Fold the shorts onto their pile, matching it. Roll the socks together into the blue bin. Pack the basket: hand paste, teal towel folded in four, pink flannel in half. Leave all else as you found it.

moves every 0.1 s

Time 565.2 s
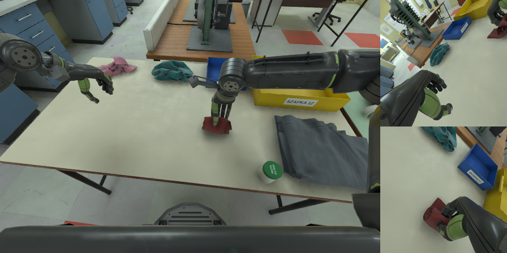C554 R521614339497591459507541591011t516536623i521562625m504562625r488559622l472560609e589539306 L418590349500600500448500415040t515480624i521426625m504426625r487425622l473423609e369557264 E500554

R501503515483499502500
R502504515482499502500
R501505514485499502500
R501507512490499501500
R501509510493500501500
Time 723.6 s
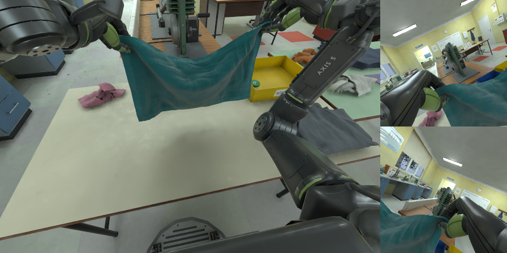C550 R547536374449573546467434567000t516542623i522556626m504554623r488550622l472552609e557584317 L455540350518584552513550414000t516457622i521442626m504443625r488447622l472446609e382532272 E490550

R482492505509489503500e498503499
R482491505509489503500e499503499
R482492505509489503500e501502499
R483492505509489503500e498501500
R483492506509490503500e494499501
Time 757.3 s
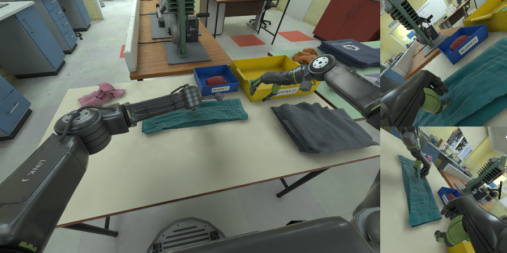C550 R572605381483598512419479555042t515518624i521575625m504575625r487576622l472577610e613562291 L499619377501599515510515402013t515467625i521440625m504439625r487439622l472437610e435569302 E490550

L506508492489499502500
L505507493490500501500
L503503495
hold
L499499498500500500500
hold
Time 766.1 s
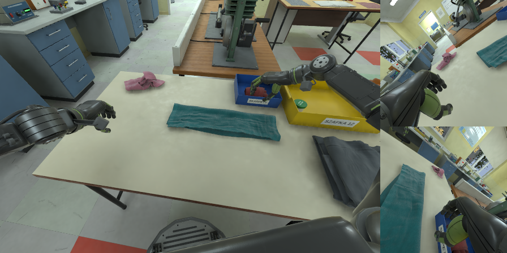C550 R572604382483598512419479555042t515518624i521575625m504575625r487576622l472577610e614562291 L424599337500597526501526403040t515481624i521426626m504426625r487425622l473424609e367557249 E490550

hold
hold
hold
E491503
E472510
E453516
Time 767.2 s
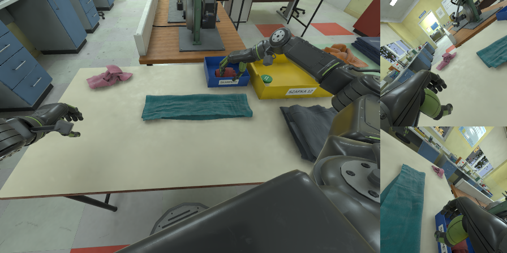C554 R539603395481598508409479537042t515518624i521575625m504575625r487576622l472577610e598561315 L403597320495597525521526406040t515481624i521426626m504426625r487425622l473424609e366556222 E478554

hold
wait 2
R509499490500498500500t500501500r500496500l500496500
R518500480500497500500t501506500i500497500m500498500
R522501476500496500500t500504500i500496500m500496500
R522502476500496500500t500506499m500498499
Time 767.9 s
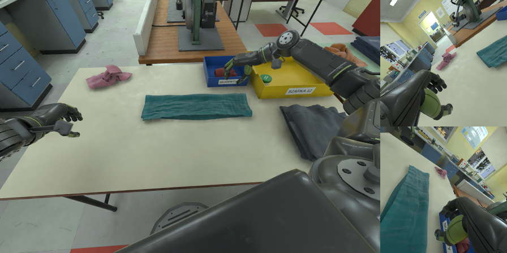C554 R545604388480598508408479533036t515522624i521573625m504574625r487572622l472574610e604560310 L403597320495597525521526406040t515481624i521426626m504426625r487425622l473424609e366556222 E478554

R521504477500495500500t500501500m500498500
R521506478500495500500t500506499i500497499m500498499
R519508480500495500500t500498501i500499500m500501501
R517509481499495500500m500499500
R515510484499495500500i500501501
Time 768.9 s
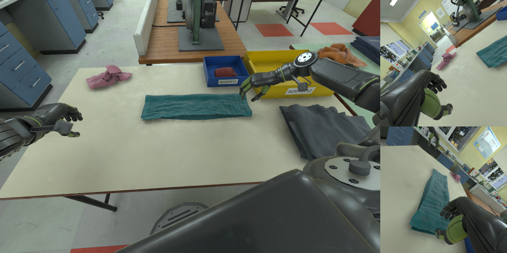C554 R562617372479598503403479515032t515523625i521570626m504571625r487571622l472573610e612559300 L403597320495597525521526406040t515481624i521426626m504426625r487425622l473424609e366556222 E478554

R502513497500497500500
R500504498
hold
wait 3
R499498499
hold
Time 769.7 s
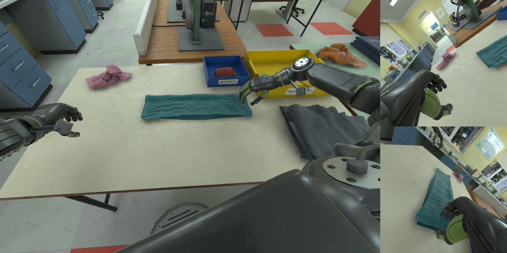C554 R562621372479598503403479512032t515523625i521570626m504571625r487571622l472573610e611560301 L403597320495597525521526406040t515481624i521426626m504426625r487425622l473424609e366556222 E478554

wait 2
R500500500t500499500i500501500l500501500
R500502500500500499500
R500503500
R500503501500500499500
R500503501
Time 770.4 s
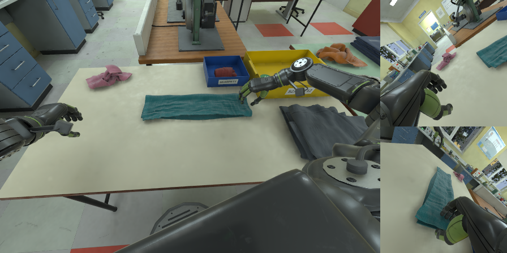C554 R562622372480598502403480512033t515523625i521571626m504571625r487571622l472574610e611561302 L403597320495597525521526406040t515481624i521426626m504426625r487425622l473424609e366556222 E478554

R499503500500500499500
hold
R500500499
hold
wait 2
R499499499
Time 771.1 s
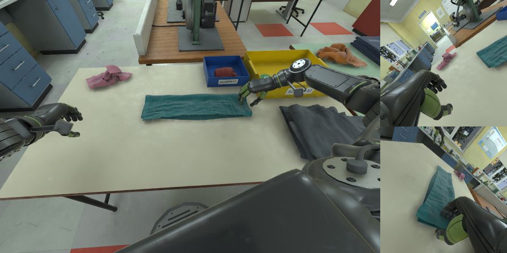C554 R562624373481598502403481512033t515523625i521571626m504571625r487571622l472574610e610561302 L403597320495597525521526406040t515481624i521426626m504426625r487425622l473424609e366556222 E478554

R499500499
R499501499
R500501500
hold
R500500499
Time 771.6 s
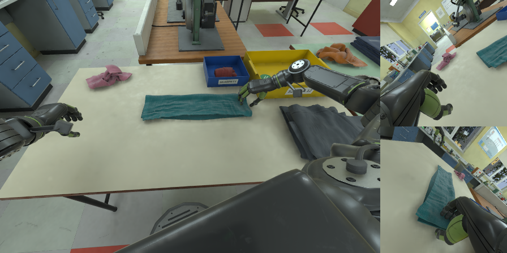C554 R562625373481598502403481512033t515523625i521571626m504571625r487571622l472574610e610562302 L403597320495597525521526406040t515481624i521426626m504426625r487425622l473424609e366556222 E478554

R500501499
R500501499
hold
hold
R499502499500500498500t500501500i500499500l500499500
R499503499500500497500
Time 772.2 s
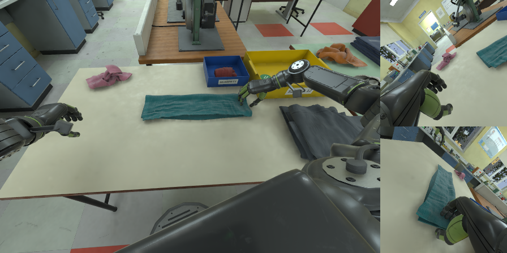C554 R562625373482598502402482512032t515523624i521571626m504571625r487571622l472574610e610562303 L403597320495597525521526406040t515481624i521426626m504426625r487425622l473424609e366556222 E478554

hold
Ri500498500r500497500l500497500
R498502499500500501500t500505499i500496499m500499500r500493500l500494500
R498502499500500502500t501511498i500493498m500497499
R497502499500500503500t501516496i500491498m500496499l500496500
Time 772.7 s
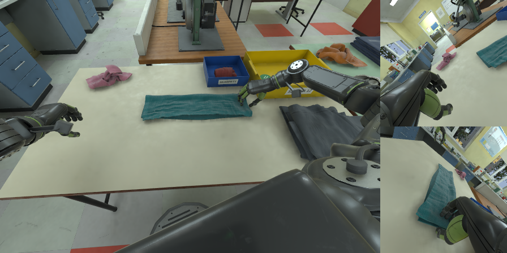C554 R562626373483599502402483512025t515528624i521567625m504570625r487566622l472568610e610562303 L403597320495597525521526406040t515481624i521426626m504426625r487425622l473424609e366556222 E478554

R497501499500500503500t501511497l500498500
R498500499500500503500t501512496i500492498m500496499r500498500l500498500
R498499499501500503500t501510497m500496499l500498500
R498499500501500503500i499492498r500498500l500498500
R498499500501500504500r500498500l500498500
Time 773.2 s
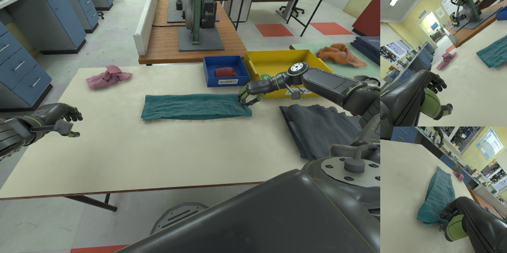C554 R561626373478597503403477512005t516542620i521560623m504564623r488562622l472565610e610563303 L403597320495597525521526406040t515481624i521426626m504426625r487425622l473424609e366556222 E478554

R498499500501500504500t501504499i499495499m500497500r500498500l500498500
R498499499501500505500t501505499i500495499r500498500l500498500
R498500499501500506500i500495499l500498500e499500502
R498500499500500506500t501506499i500494499m501498500r500498500l500498500
Rt501506498i500493498m501497500l500498500
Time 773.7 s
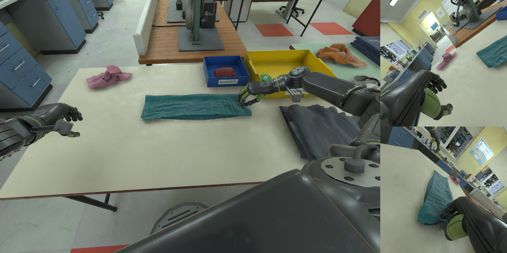C554 R560626373468595504406468512004t516542621i521559624m504562624r488560622l472562610e609563303 L403597320495597525521526406040t515481624i521426626m504426625r487425622l473424609e366556222 E478554

Rt501507498r500498500l500498500
R500499499i500492498m500497500r500498500l500498500
Rt501508497m500497499
Rr500498500l501498500
Rt501509497i499492497m500496499
hold
Rr500499500l500499500
Ri500491498r500499500
hold
Rt501510496i500491497r500499500l500499500
Ri499491497m500496499r500498500
Rl500499500
hold
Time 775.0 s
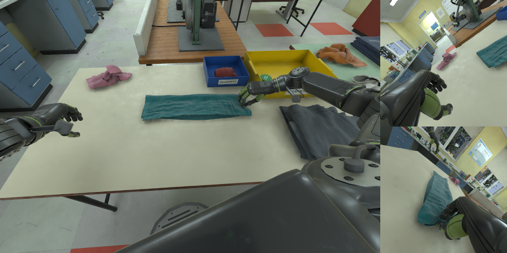C554 R560626373467594504406467512002t516541622i521558625m504559625r488554622l473556610e609564303 L403597320495597525521526406040t515481624i521426626m504426625r487425622l473424609e366556222 E478554

Rt501511496i500490497l500499500
Rm500496498
R500499499501500500500
R499495499r500499500l500499500
R497490499t501512496
R495487500m500496499
R494485499
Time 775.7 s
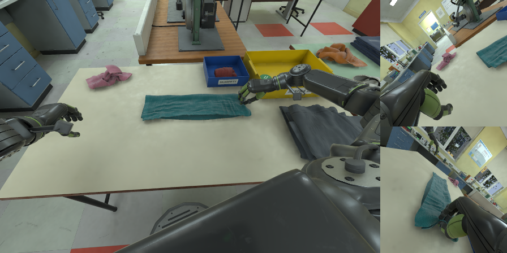C554 R558622373467594504406467512001t516542622i521558626m504558625r488554622l472555610e610562302 L403597320495597525521526406040t515481624i521426626m504426625r487425622l473424609e366556222 E478554

R494483499t501512495i499489496r500499500
R494483499500500499500m501496498l500499500
R494484499500500498500t501513495
R493484499r500499500
R493484498500500499500
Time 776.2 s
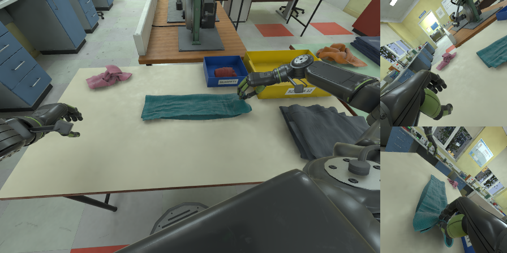C554 R555614373469595504406469512001t516542623i521558626m505558625r488552622l472554610e611560301 L403597320495597525521526406040t515481624i521426626m504426625r487425622l473424609e366556222 E478554

R493484498500500498500
R493485498
R492485499500500499500
R492486499500500499500
R493489498500500499500
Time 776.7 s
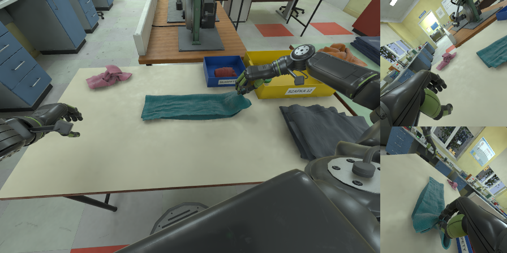C554 R551607373472596504405471512001t516542623i521558626m505558625r488552622l472554610e611558301 L403597320495597525521526406040t515481624i521426626m504426625r487425622l473424609e366556222 E478554

R497493498
R499496499
Rm500496499
hold
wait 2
Rm500496498
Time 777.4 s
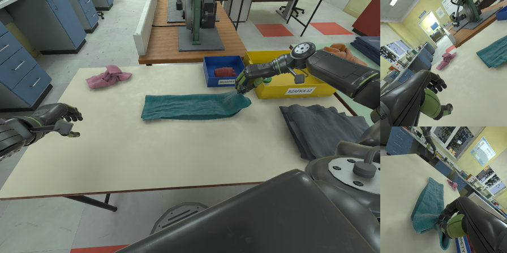C554 R551606373472596504405472512000t516542623i521558626m504557625r488552622l472554610e611558301 L403597320495597525521526406040t515481624i521426626m504426625r487425622l473424609e366556222 E478554

R499500498
hold
R500499499
hold
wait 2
R503504499
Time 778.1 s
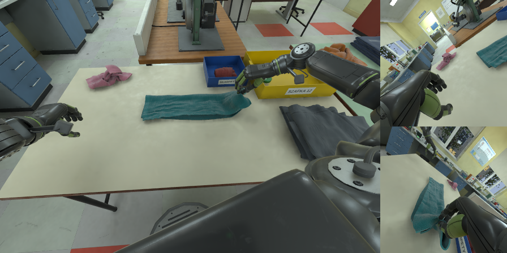C554 R551607372472596504405472512000t516542623i521558626m504557625r488552622l472554610e611558301 L403597320495597525521526406040t515481624i521426626m504426625r487425622l473424609e366556222 E478554

R507509499500499501500
R510513500500499502500
R511515500500500502500
R510516499500500502500
R510516499
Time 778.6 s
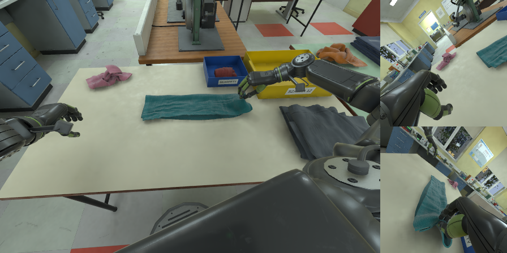C554 R556615373469595504406468511000t516542623i521558626m504557625r488552622l472554610e611560301 L403597320495597525521526406040t515481624i521426626m504426625r487425622l473424609e366556222 E478554

R510516500500500501500
R509516500
R507515499
R506512499
R503506499
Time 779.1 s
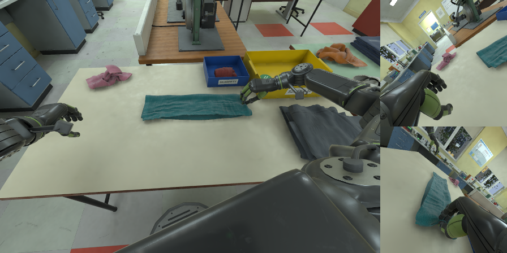C554 R561623373468595503406468511000t516542623i521558626m504557625r488552622l472554610e610563302 L403597320495597525521526406040t515481624i521426626m504426625r487425622l473424609e366556222 E478554

R500501499
hold
hold
R500498499500500499500t501511496i499490497
R500498499500501498500t500502499i500496498m500500499r500505500l500505500
R501498499500501497500t499493501i500502499m500504500r500508499l500508500
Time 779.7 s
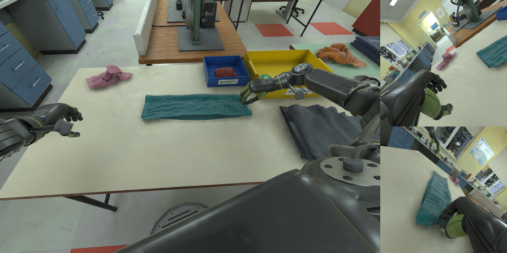C554 R561623373470595504405470512001t516541623i521558626m504558625r488554622l472556610e610563302 L403597320495597525521526406040t515481624i521426626m504426625r487425622l473424609e366556222 E478554

R501498499500500497500t499489502i500505500m500506501r500511500
R500498499500500497500t499485502i500508500m500508501r500509500l499509500
R500498498500500497500t500490501r500507500l500507500
R501498499500500496500t500493500i500506500m500505500r500506500l500508500
R501498499500500496500i500504500m500504500r500505500l501506500
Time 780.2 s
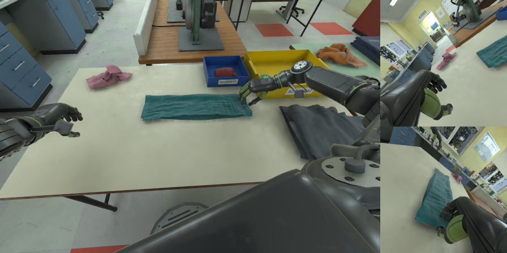C554 R562623373476597503404476512025t515527624i521567625m504567626r488567622l472569610e610562302 L403597320495597525521526406040t515481624i521426626m504426625r487425622l473424609e366556222 E478554

R500498499500500497500t500496500i500504500m500504500r500505500l500505500
R500498499499500497500t500496500i500504500m500504500r500505500l500505500
R500499499499500497500t500495500i500505500m500504500r500505500l500505500
R500499498500500497500t500495500i500505500m500505500r500505500l500505500
R500498498500500497500t500495500i500504500m500505500r500504500l500504500
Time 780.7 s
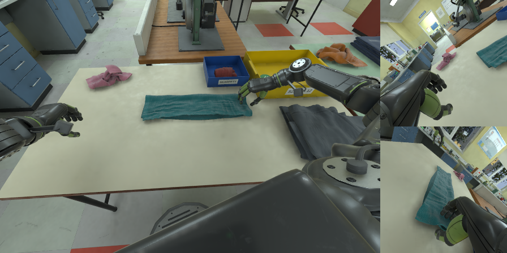C554 R562623373482598502403481512038t515521624i521574625m504573626r487574622l472576610e610561302 L403597320495597525521526406040t515481624i521426626m504426625r487425622l473424609e366556222 E478554

R501498499500500497500t500495500i500504500m500505500r500504500l500504500
R500499499500500497500t500495500i500504500m500504500r500504500l500504500
R500500499499500497500
R500499499
R500499499500500499500
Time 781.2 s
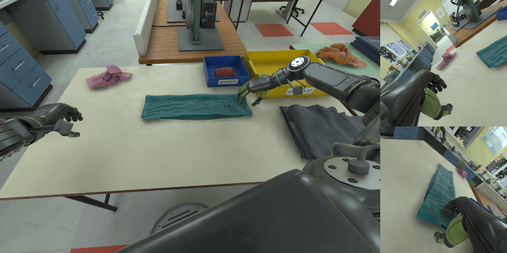C554 R563623373486599501402486512048t515515624i521578625m504578626r487579622l472581610e610561302 L403597320495597525521526406040t515481624i521426626m504426625r487425622l473424609e366556222 E478554

hold
hold
R498498499i500501500
R496498499
R494499499500500499500
R494499499
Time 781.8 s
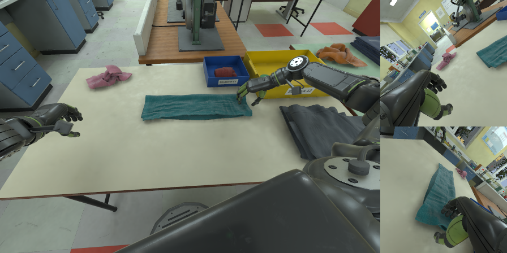C554 R561623373487599502402487513048t515515624i521579625m504578626r487579622l472581610e610561303 L403597320495597525521526406040t515481624i521426626m504426625r487425622l473424609e366556222 E478554

R495499498
R496499499500500499500
R498500499
R497499499
R498500499500500499500
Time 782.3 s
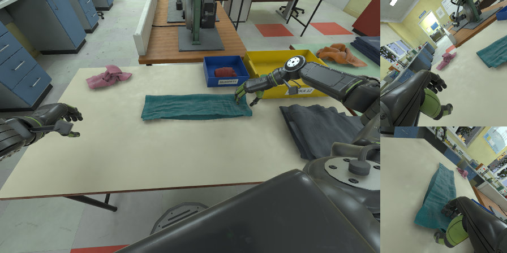C554 R560624372488599501402488513048t515515624i521579625m504578626r487579622l472581610e610561303 L403597320495597525521526406040t515481624i521426626m504426625r487425622l473424609e366556222 E478554

hold
R499500499
R499500499
R499501498
R500502499
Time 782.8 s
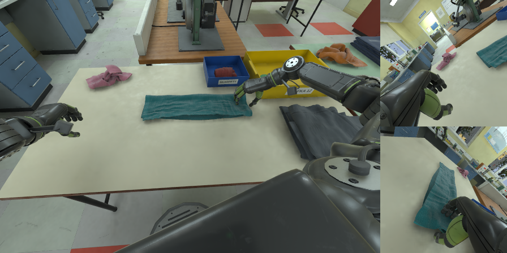C554 R559624373489599501401489513048t515515624i521579625m504578626r487579622l472581610e609562303 L403597320495597525521526406040t515481624i521426626m504426625r487425622l473424609e366556222 E478554

R500503499
R500502499
R500501499
Rm500501499
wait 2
R499503499500499498500t501500500
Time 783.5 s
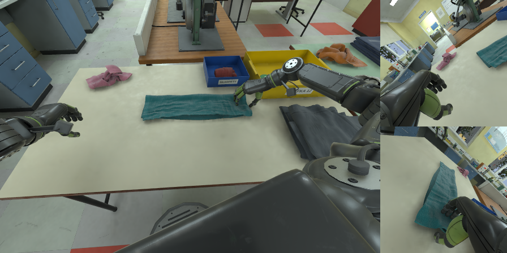C554 R559625373489599501401489513049t515515624i521579625m504579625r487579622l472581610e609562304 L403597320495597525521526406040t515481624i521426626m504426625r487425622l473424609e366556222 E478554

R499504499500499496500
hold
R499503499m500501501r500497500l500497500
R499503499t500505500i500497500m500500501r500495500l500495500
R498503499500500501500t501511499i500494500m500498500e500498500
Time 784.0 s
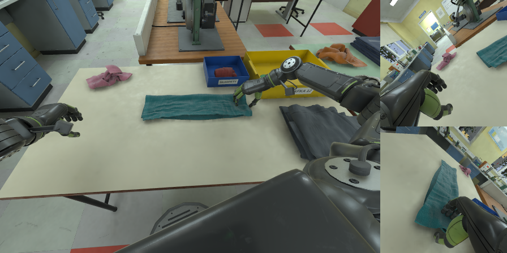C554 R559626373493600502401492512048t515515624i521579625m504579625r487577622l472578610e609562304 L403597320495597525521526406040t515481624i521426626m504426625r487425622l473424609e366556222 E478554

R498503499500500502500t501517497i499491499m500496499e500498500
R498503499500500502500t501515498r500498500l500498500
R498502499500500502500t501514498i500491499m500495500r500496500l500497500
Rt500510498i500491499m500495500r500495500l500496500
R499501499500500501500t500508498i500491499m500495500r500495500l500495500
